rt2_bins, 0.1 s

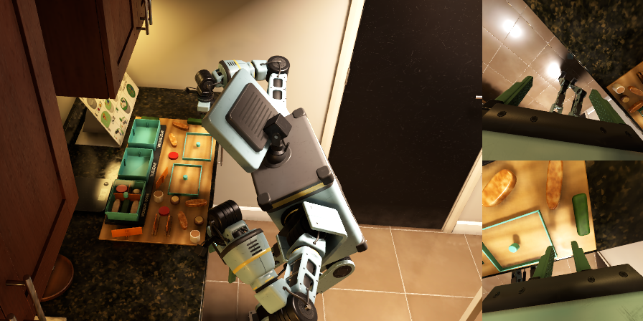R 286 -530 65, 0 0 -100, -26 -97 0, 33. L 343 318 208, 0 0 -100, 35 -94 0, 110. Base. Camera 518 1207 1446, -17 -72 -67, -98 18 6

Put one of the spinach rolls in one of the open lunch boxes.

0 133 121 128 129 128 128 171 128 128 128 128 128 128 0 128 128 128
